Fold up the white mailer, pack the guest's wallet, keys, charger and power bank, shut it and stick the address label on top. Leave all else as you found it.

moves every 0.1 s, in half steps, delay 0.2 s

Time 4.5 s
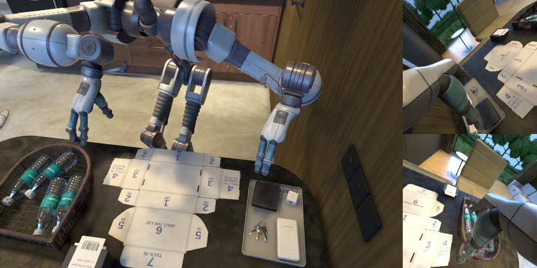C544 R413656425500600500458500409119t521486652i530630654m506630655e316603491 L555662402500600499543501590119t521513652i530370654m506370654e604676507

hold
B500498505
B500492517
B501485534
B502478550
B503473561
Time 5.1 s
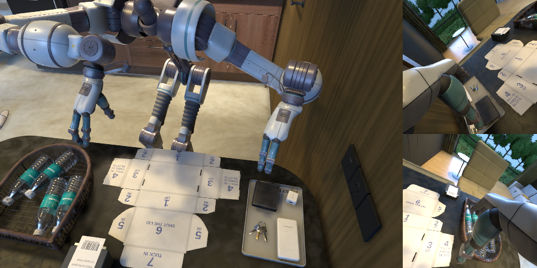C544 R419656424500600500464500407119t521486652i530630654m506630655e317603485 L562662410500600499537500593119t521513652i530370654m506370654e604675515

B503470567
B503470569
B503472566
B503475558
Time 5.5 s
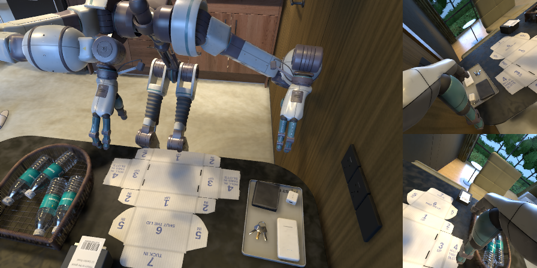C544 R433656422500600500480500402119t521486652i530630654m506630655e324603463 L577662433500600499520501598119t521513652i530370654m506370654e600676547

B502480545
B501487529
B500495512
hold
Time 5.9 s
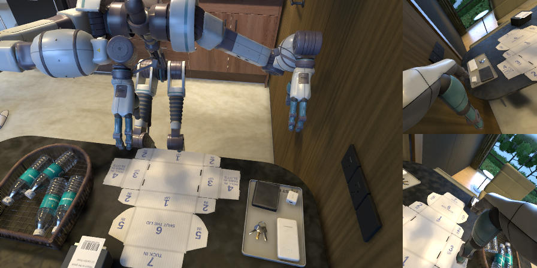C544 R445656423500600500494500400119t521486652i530630654m506630655e331603448 L586662454501600499506501600119t521514652i530370654m506370654e593676569

hold
hold
hold
hold
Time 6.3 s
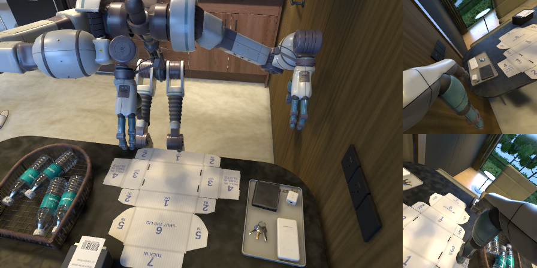C544 R446656423500600500494500400119t521486652i530630654m506630655e332603447 L587662454501600499506501600119t521514652i530370654m506370654e593676570

R500496500e498510498 L500496500
R500486500e501526496 L500488500e499494496
R500474500e505532495 L500476500e497484495
R500462500498500500500e508522498 L500462500498500500500e497472495
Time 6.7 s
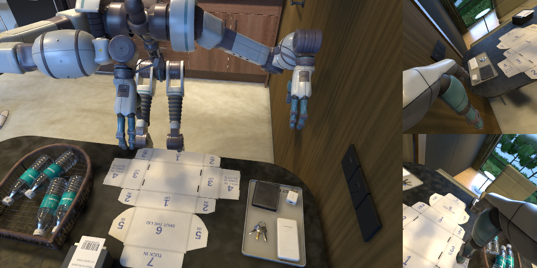C544 R446655423500600500494500400119t521486652i530630654m506630655e332605447 L586661454501600499506501600119t521514652i530370654m506370654e593675569

R500454500e508516500 L500452500e501464494
R500442500e510508500 L500442500e504458489
R500446500e509496502 L500446500e504458489
R500456500e507488505 L500454500e501462494
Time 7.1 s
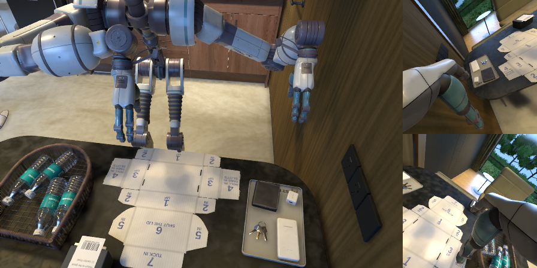C544 R446644423500600500495500400119t521486652i530630654m506630655e333609447 L586650454500600498506502600119t521514652i530370654m506370654e593668567

R500458500e506484507 L500458500e499462496
R500456500498500500500e506480509 L500456500e500460498
R500454500e506478509 L500456500e500460498
R500454502e506478509 L500456500498500500500e500460498
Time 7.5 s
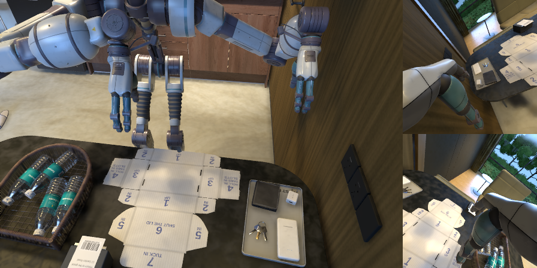C544 R446634423499600499494499400119t521486652i530630654m506630655e335605448 L586641454500600498506502600119t521514652i530370654m506370654e593659566

R500458502e507478511 L500458500e498464498
R500460500e505478513 L500458500e498462498
R500458500e505476515 L500456500e500458498
R500460500e506476517 L500458500e498460498
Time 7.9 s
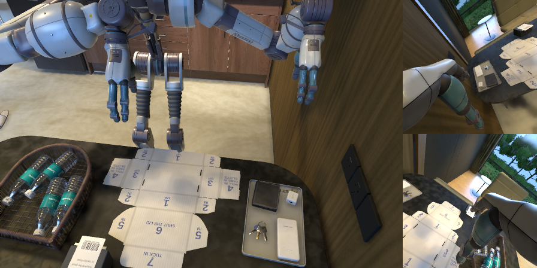C544 R446623423499600499495499400119t521486652i530630654m506630655e336600451 L586630454500600498506502600119t521514652i530370654m506370654e593651566

R500460500e506478519 L500460502e498460500
R500460500e507482521 L500460500e498460500
R500466500e508490525 L500464500e498460500
R500478500e509496529 L500474500502500500500e495466503
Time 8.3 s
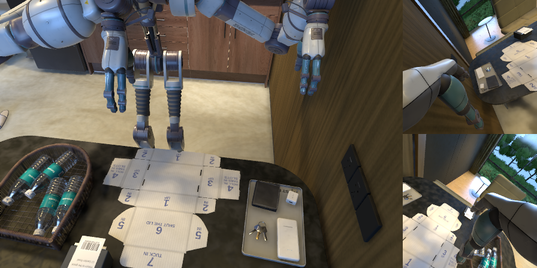C544 R446615423499600499495499400119t521486652i530630654m506630655e337595454 L586622454500600498506502600119t521514652i530370654m506370654e592643566

R500494498502500500500e508510527 Le495476505
R500508500e510528516 L500502498502500500500
R500512500502500500500e507528505 L500508498502500500500
hold
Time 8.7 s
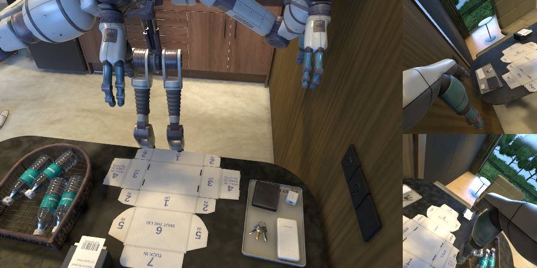C544 R446614423500600500495500400119t521486652i530630654m506630655e339598460 L586620454500600499506501600119t521514652i530370654m506370654e592637567

hold
hold
hold
Li498500500m500510500
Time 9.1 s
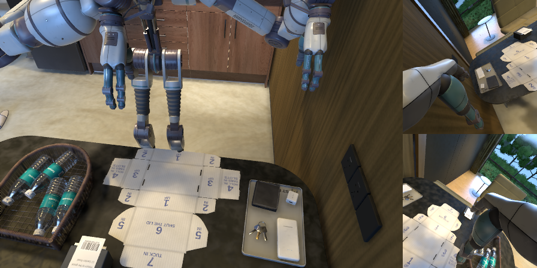C544 R446614423500600500495500400119t521486652i530630654m506630655e339599460 L586620454500600500506500600119t521514652i530370654m506370654e592637566

Li496500500m500536493
L500498500i493500499m501563468
Li494500499m502558448
Lm503535450
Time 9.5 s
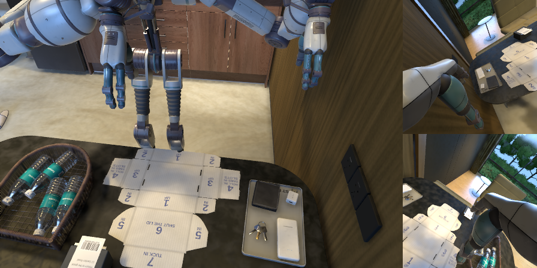C544 R446614423500600500495500400119t521486652i530630654m506630655e339599460 L586620454500600499506501600096t521514652i524371653m506424634e592637567

hold
Lm501503489
Lm500501496
hold
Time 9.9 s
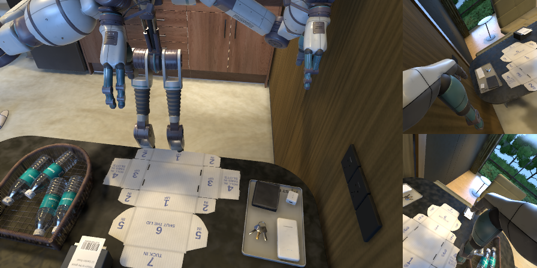C544 R446614423500600500495500400119t521486652i530630654m506630655e339599460 L586620454500600499506501600085t521514652i522371653m508445595e592637567

Ri499500500m500497500
R500498500i497500500m500476497
Ri494500500m501442479
Ri493500499m502433450
Rm502454446
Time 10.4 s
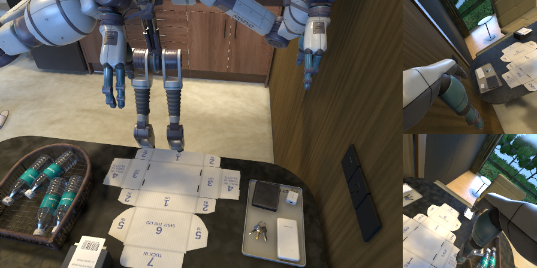C544 R446614423500600500495500400115t521486652i528629653m506613653e339599460 L586620454500600499506501600085t521514652i522371653m508446593e592637567

Rm502483463
hold
Rm500500495
Rm500500498
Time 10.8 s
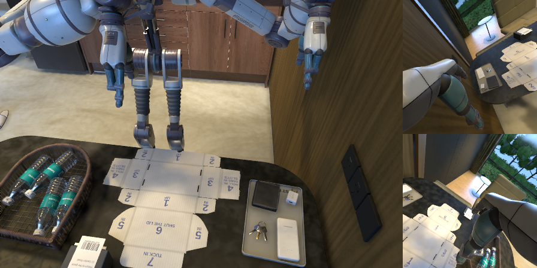C544 R446614423500600500495500400084t521486652i522626654m508555596e339599460 L586620454500600499506501600085t521514652i522371653m508446593e592637567

R500500500i499499500 Lt500499500i499505501
R502522500500490500500t500504501i499495500e481490506 L480520484500512500500t500496501i499511502
R505554497500474500500t500507501i500493500e461490517 L452548462498526502500t500493501i500514502
R507574494500462500500t500510501i500493499e454512525 L434566445498536502500t500491501i500513501
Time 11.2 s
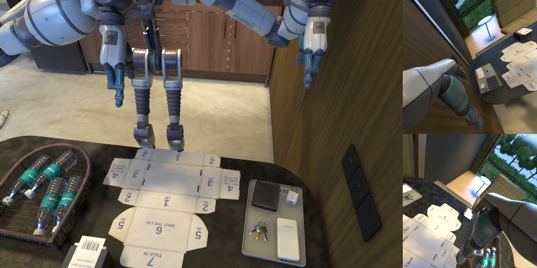C544 R446615423500600500497500400080t521487652i521621655m508554593e338598460 L585621453500600499509501600081t521512652i521376654m508446593e592637566

R506580492500460500500t500510501i500494499e459534528 L429568442497538503500t500490500i500511500
R509580494500460498500t500510500i500493499e466548530 L429570442497538503500t500490500i500510500
R509580496500460498500t500511500i500492500e471558533 L432570444495538505500t499489500i500510494
R510580498500460498500t500511500i500490496 L432568444495538505500t499489500i501511488e491512459
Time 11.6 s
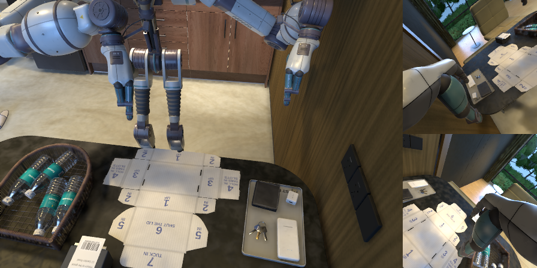C544 R448631421499600500525500403063t522500654i521612655m508554593e330603465 L571635441499600498535502594061t522500653i521392655m508446593e591638562

R509580496500460498500t500509498i501490490 L432568444495538505500t500490499e489512451
R509578496500460498500t500509493i502490485 L431568442497538503500t501490492i501503492e486514446
R507580494502460498500t502510486i501496492 L431570442497538503500t502489484i501503493
R509580494502460498500t502509486i501497495 L431570442497538505500t502489492i500504500
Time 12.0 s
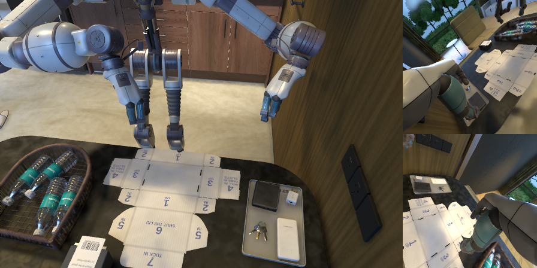C544 R450648421498600500552501414042t522513651i523597644m508554593e326612470 L556650429496600497559505580041t522486651i523404642m508446593e589640552

R509582496500460498500t500510498i501492496m500500498 L431570442495538505500t499502502i500500499
R510580498500460498500t499499500i500499497m500499500 L431568442495538503500t500501498i500500498
R507580496500460498500t500501498i500501500m500500501 L429568442497538503500t500497496i500502499
R507580494500460498500t501507494i500496500m500500498 L431568442497538503500t501486495i502511498m500500497
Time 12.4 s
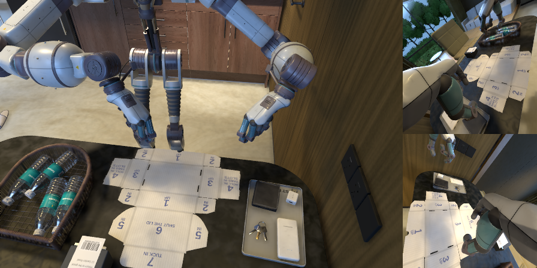C544 R452666420499600500576501436030t523523642i524592638m508554592e324617474 L540666415492600497581508557034t523480643i524406638m508446593e583645537

R509582494502460498500t501499496i500501499m500501500 L432568444497538505500t500501497i500500499m501500500
R509588496502460498500t500499500i500499499e514516499 L432568444497536505500t500502499i500498500m500500501
R509592496500460498500t500496498i499504499 L432568444497536503500t500504496i500497498
R507588496500466498500t500498499i500502500m500500501 L434570443496536501500t501501497i500497500
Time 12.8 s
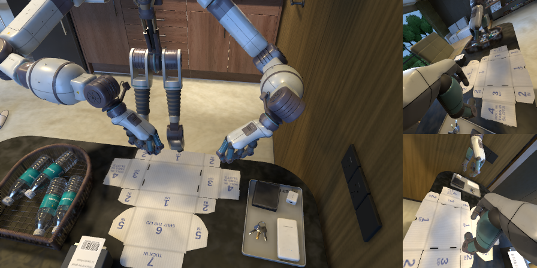C544 R454684419499600500592501461029t523524638i524592638m508555592e326621475 L525681403488599498594512533029t523477639i524408638m509446593e572650519

R506582499500474500500 L437572447496534501500
R504574499500484500500 L447572457497528503500t500501499
R502572500500490500500 L462570468497522503500
R500570500e514526507 L477566481498514500500
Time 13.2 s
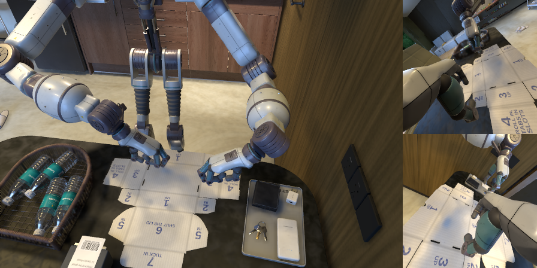C544 R455699418499600500597501476032t524522636i524594638m508555593e331627475 L514695393486599499598514512031t524477636i524406638m508446593e557653502

R502568502e514526507 L487566489
R500548500e510520506 L495568497500502498500
L500566498
R500502500 L502546500
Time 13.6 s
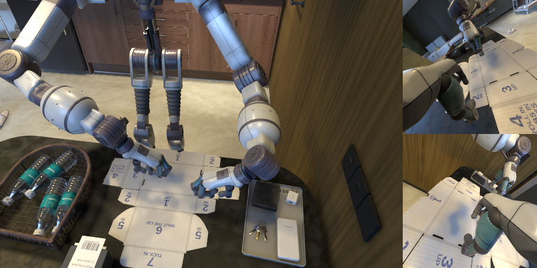C544 R456713418500600500598501478032t524522636i524594638m508555593e334633476 L510709390486599500599514505031t524477635i524406638m508446593e550655497

R500498500 L500520500
hold
hold
hold
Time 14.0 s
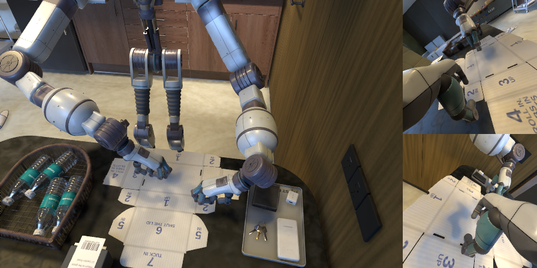C544 R455713418500600500598500478032t524522636i524594638m508555593e334633476 L510715390486599500599514505031t524477635i524406638m508446593e548656497

R500504500 L500504500
R500508500 L502508498
R502512500 L502510498
R502512498 L500510498
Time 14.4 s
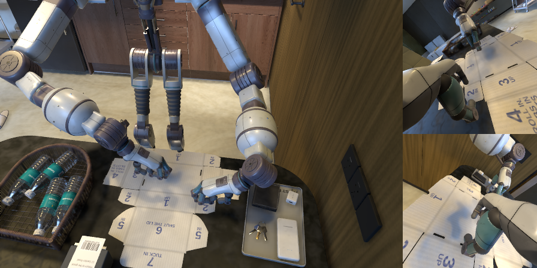C544 R455714418499600500598501478032t524522636i524594638m508555593e335633476 L510716390486599500599514505031t524477635i524406638m508446593e548656496

R502510498500498498500 L499510496
R502510500 L501510496
R502512500 L502510498
R502512500 L500510500
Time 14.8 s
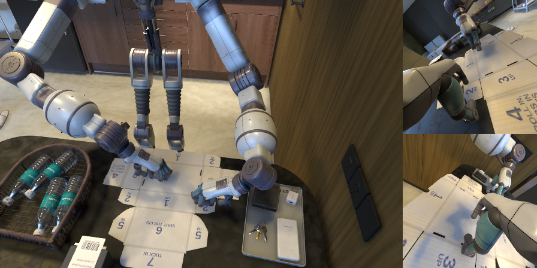C544 R456716418500600500598500479032t524522636i524594638m508555593e335635477 L510718389486599500599514505031t524477635i524406638m508446593e547656496

R500512500 L500510500
R500510500 L500510500
R500508500 L500510500
L500512500
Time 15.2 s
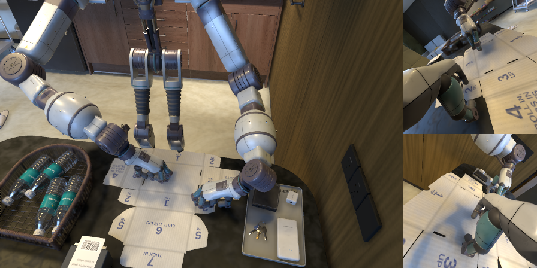C544 R456719418500600500598500479032t524522636i524594638m508555593e336636477 L511720389486599499599514505031t524477635i524406638m508446593e546657495

L500510500
R500500500 L500500500
Lt500501501
hold
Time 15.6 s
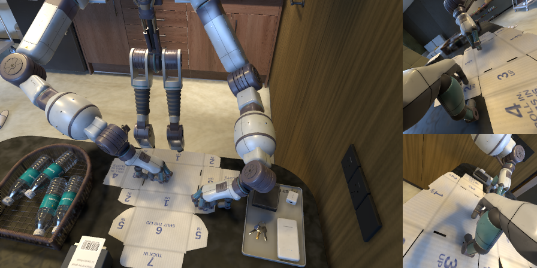C544 R456719418500600500598500479032t524522636i524594638m508555593e336636477 L511721389487599499599513505031t524477635i524406638m508446593e546657495

Lt500501501
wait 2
R502512500
R502524500
R502528502 L500506500t500502500
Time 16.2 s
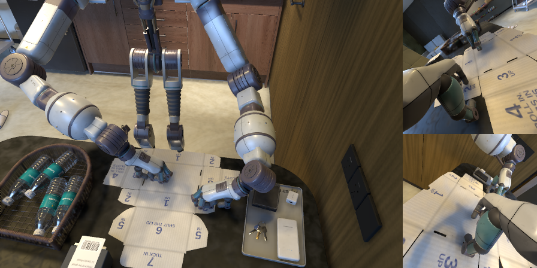C544 R456719418500600500598500479032t524522636i524594638m508555593e337636477 L510721389487599499599513505031t524477636i524406638m508446593e546657495

R500524498 L500508500498500502500
R498524500 L492508502
R498524500i499502501 L484508502
L478508501
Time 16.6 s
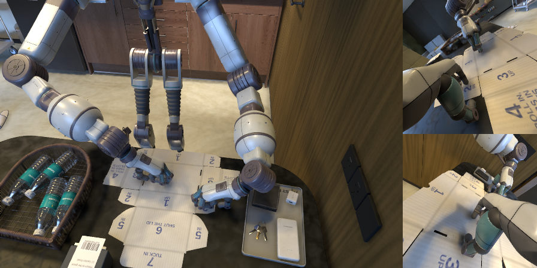C544 R456722418501600500598499479031t524522635i524593636m508555593e338638478 L510721389486599499599514505032t523478635i524406638m508446593e545657495

Ri499502502 L479506499t501500501
L485494497
Rt501500501i499502503 L489480496t501499501
L487468497
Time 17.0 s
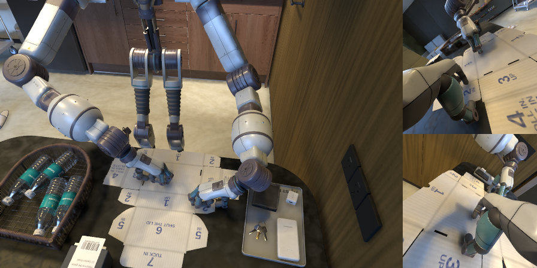C544 R456722418501600500598499479031t523522635i524593636m508555593e338638478 L507721390487599499599513505034t523480636i524406638m508446593e545658496

R496522501500500502500i499503503 L481458498t502497499
Rt501500502i499504504 L467456501500500498500
Ri499505504 L454458504501500494500t502496498
L438470506502500491500t502495498
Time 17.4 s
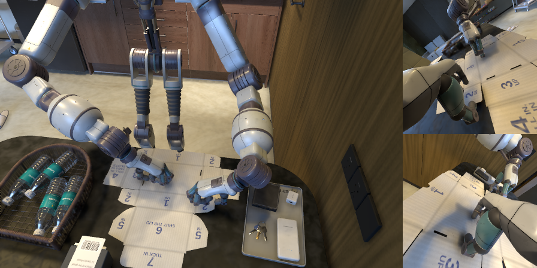C544 R457722418501600500598499479031t524523635i524592636m508555593e338638478 L506714390487599499599513505035t523481638i524406638m508446593e547657497

Rt501500502i499507504 L428484508502500491500t502495498
Ri498507504 L422502509502500491500t502495498
Ri498508504 L422520509503500493500
Rt500499501i498508503 L428536508501500496500
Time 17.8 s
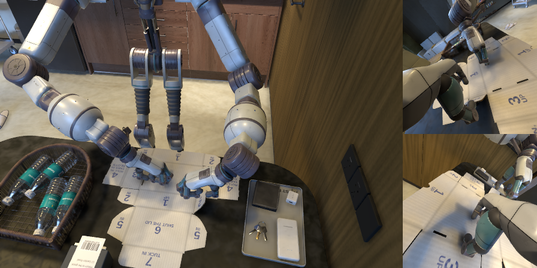C544 R456722418501600499598499479030t524523636i524591637m508555593e338638478 L495705391495600499600505504030t523476634i524406638m508446593e545657496

Ri498509503 L437530502500500498500t501501502
R498524498 L449528501
L455536502t500501501
Rt500498502i498510504 L467542501500498500500
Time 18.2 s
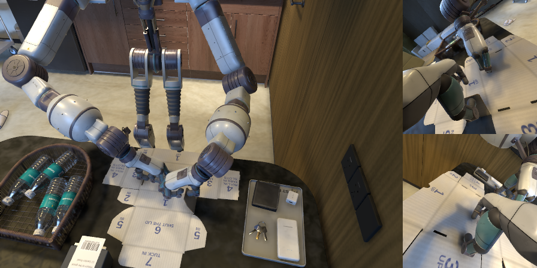C544 R456722418501600500598499479030t524523636i524592637m508555593e337638478 L481712393500600500600500504030t525476635i524406638m508446593e539661495

L481534498t499500500
Ri498511504 L507496496t499500500
L536456494
Ri498512504 L566442491500492500500t499501500
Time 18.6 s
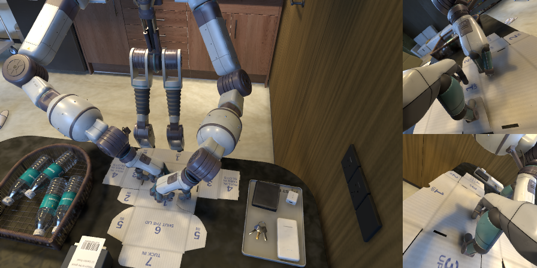C544 R456722418501600500598499479030t524523636i524592637m508555593e337638478 L475718394500600500600500505031t525477636i524406638m508446593e536663496

Rt500497501 L582454498500482502500
Ri498512503 L583472530501476504500
Rt499497501i497513503 L568484567501474506500
L550496587499470506500
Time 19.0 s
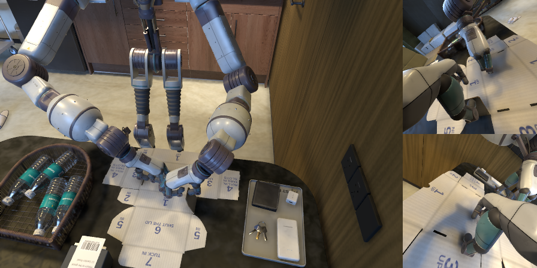C544 R456722418501600500598499479030t524523636i524592637m508555593e337638478 L489707394499600499599501513031t524477636i524406638m508446593e548661502

L536498586499466504500
Rt498497502i498512504 L518502578499462504500
L503506569499462504500
L494510563499462504500
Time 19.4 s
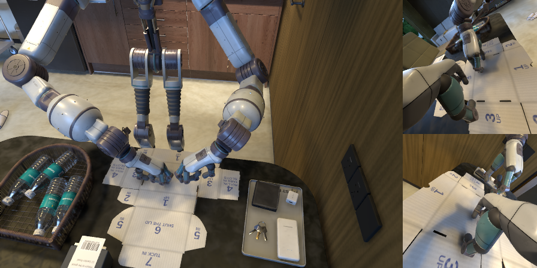C544 R456722418501600499598498479032t524523636i524594637m508555593e337638478 L498705411496600497593504536031t524478636i524406638m508446593e560664527

Rt498497501 L491510559499462504500
Rt497497501 L489508560499464504500e493524596
L487510560498464502500
Ri498510504 L487510558498462502500
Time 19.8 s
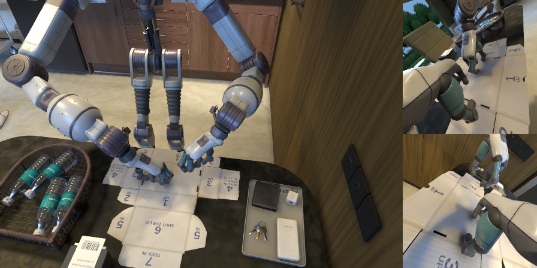C544 R456722418502600499598498479032t524522636i524595637m508555593e337638478 L497706425494600495579508560031t524478636i524406638m508446593e562669547

L487512558498462502500
L487514558498464502500
L483518559497464503500e433536603
L478522558497462503500
